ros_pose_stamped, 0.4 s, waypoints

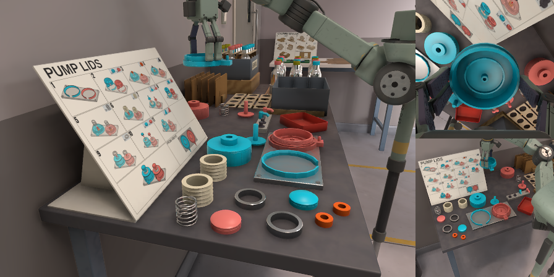R 752 -44 242, 0 -1 -100, 51 -86 1, 103. Base. Camera 712 797 315, 4 -94 -35, -100 -3 -2
pose: {position: {x: 0.7518, y: -0.0438, z: 0.2421}, orientation: {x: 0.964, y: 0.266, z: 0.000, w: 0.005}}
gripper: {position: 0.1028}
base: {forward: 0.0000, left: 0.0000, turn_left: 0.000}

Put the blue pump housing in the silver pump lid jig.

pose: {position: {x: 0.6601, y: 0.0548, z: 0.1652}, orientation: {x: 0.960, y: 0.279, z: -0.002, w: 0.000}}
gripper: {position: 0.0993}
base: {forward: -0.0001, left: 0.0001, turn_left: 0.000}
